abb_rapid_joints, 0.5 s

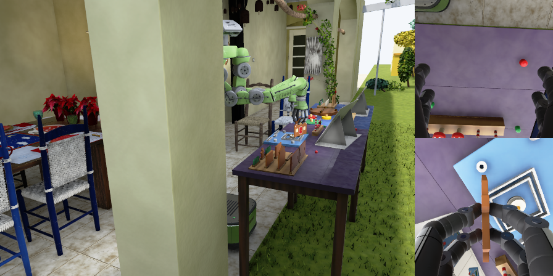R joints -31 23 56 30 129 138 7, 544 88 953, 0 3 -100, -88 47 2, 2, tips 19 -7 146, 18 11 146, -18 11 146, -18 -8 146. L joints 44 -9 79 43 121 147 -13, 400 503 931, 0 0 -100, 0 100 0, 126, tips 18 74 147, 18 -74 147, -18 -74 147, -18 74 147. Torso joints 707. Base. Camera 972 -2005 1447, -46 84 -27, 88 47 -4
T_ROB_R: MoveAbsJ [-30.8,23.1,55.6,30.4,129.1,138.4,6.5], vmax, fine, tool0;
T_ROB_R: g_MoveTo 2.1;
T_ROB_R: Set_thumb [18.6,-6.9,146.4];
T_ROB_R: Set_index [18.4,11.2,146.3];
T_ROB_R: Set_middle [-18.4,10.8,146.1];
T_ROB_R: Set_ring [-18.4,-7.5,145.6];
T_ROB_L: MoveAbsJ [43.9,-9.4,78.8,42.8,121.2,146.6,-12.8], vmax, fine, tool0;
T_ROB_L: g_MoveTo 126.1;
T_ROB_L: Set_thumb [18.4,74.0,146.6];
T_ROB_L: Set_index [18.4,-74.1,146.5];
T_ROB_L: Set_middle [-18.4,-74.1,146.5];
T_ROB_L: Set_ring [-18.4,74.1,146.5];
Set_torso [706.9];
Set_base [0.0,0.0,0.0];

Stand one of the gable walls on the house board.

T_ROB_R: MoveAbsJ [-35.5,31.1,46.9,26.4,136.2,128.4,-10.1], vmax, fine, tool0;
T_ROB_R: g_MoveTo 0.0;
T_ROB_R: Set_thumb [18.6,8.9,138.0];
T_ROB_R: Set_index [18.4,-11.6,134.7];
T_ROB_R: Set_middle [-18.4,-11.3,135.0];
T_ROB_R: Set_ring [-18.4,12.0,135.1];
T_ROB_L: MoveAbsJ [43.8,-9.5,78.9,42.8,121.1,146.7,-12.8], vmax, fine, tool0;
Set_base [0.1,0.0,0.0];
